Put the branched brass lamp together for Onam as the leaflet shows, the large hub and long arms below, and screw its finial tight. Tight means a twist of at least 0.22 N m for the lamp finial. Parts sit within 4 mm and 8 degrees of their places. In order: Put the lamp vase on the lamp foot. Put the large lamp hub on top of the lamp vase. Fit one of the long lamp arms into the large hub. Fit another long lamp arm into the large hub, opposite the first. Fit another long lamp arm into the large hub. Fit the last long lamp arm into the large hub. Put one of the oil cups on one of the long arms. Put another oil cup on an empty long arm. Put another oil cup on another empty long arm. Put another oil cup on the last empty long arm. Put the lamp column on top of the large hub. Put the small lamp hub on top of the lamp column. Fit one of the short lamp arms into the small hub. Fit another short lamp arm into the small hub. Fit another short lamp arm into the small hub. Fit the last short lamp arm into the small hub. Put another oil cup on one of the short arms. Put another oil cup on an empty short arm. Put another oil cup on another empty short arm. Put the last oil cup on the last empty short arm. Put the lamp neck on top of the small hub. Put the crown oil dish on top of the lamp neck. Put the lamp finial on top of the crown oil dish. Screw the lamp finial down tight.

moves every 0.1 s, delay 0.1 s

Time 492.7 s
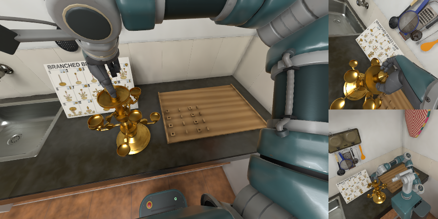C550 R459551315500600500427500568042t515518625i524575625m507575625r490540565l478540558e560512311 E490550

R498500498499444500500
R499500499499444500500l500499501e497542518
R499500499499443500500
R499500498499442500500
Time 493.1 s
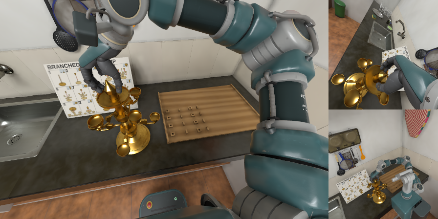C550 R459551315500600500400500497041t515518625i524575625m507575625r490540566l479539559e559529319 E490550

R499501497499441500500
R499501498499441500500e455518510
R500500498500441499500e450505505
R500500497500441499500e449496500
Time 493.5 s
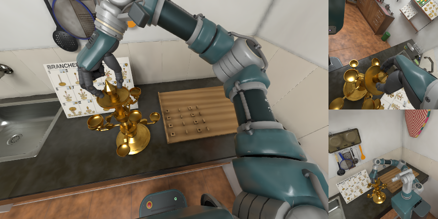C550 R459552315499600499426499432041t515518625i524575625m507575625r490540566l478539559e547537322 E490550

R500500497500450499500e456490497
R500500498500463499500e469486495
R500499498500479499500
hold
